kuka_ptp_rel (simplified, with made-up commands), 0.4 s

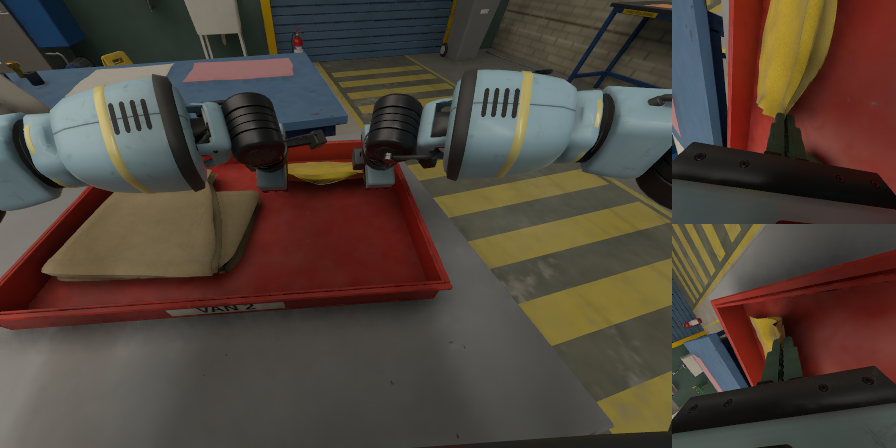R joints 136 24 -106 92 -117 65 -15, 679 -100 45, 61 1 -79, -79 -3 -61, 3. L joints 132 24 -98 93 59 -73 -14, 671 91 54, 62 1 -79, -79 -1 -62, 2. Torso joints 275. Base. Head -3 48. Camera 232 -4 374, 67 -3 -74, -5 -100 0

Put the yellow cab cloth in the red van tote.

R: PTP_REL {A1 -0.34, A2 0.98, A3 -0.83, A4 3.59, A5 -3.84, A6 0.22, A7 3.83}
R: GRIP(3.7)
L: PTP_REL {A1 -0.14, A2 0.90, A3 -1.58, A4 3.37, A5 -2.84, A6 0.42, A7 3.65}
L: GRIP(3.4)
